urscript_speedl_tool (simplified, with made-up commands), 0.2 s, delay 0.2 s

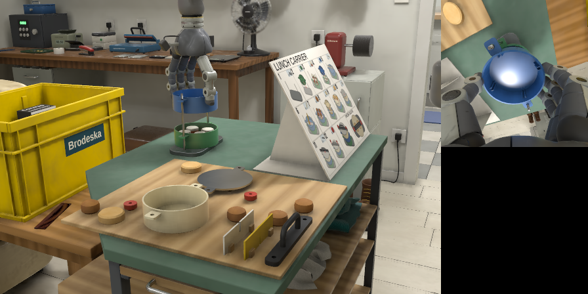R -77 261 1334, 0 100 1, -58 -1 81, 116, tips 0 -72 176, 30 61 178, 0 67 178, -30 60 178. Base. Camera 415, -1 30 95, 100 2 0

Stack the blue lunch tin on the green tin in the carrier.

speedl(in_tool([0.000, 0.000, 0.105, 0.00, 0.00, 0.00]), a=5)
rq_move(86)
set_thumb([0.000, 0.000, 0.000])
set_index([0.000, 0.000, 0.000])
set_middle([0.000, 0.000, 0.000])
set_ring([0.000, 0.000, 0.000])
set_base([0.000, 0.000, 0.00])
